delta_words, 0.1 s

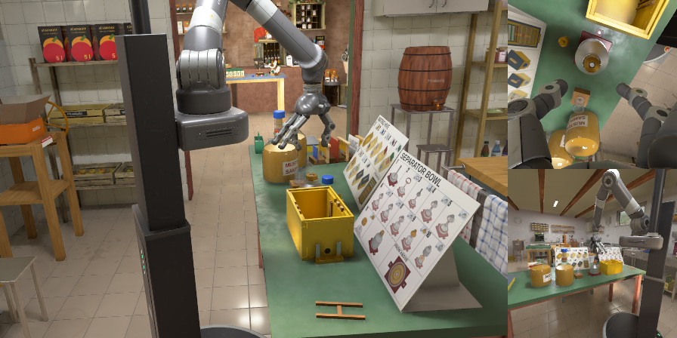R 185 374 1358, -1 100 0, -94 -1 -33, 75, tips 0 -50 176, 30 124 157, 0 48 178, -30 124 157. Base. Camera 629, -1 32 95, 100 4 0

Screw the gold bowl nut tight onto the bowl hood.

done
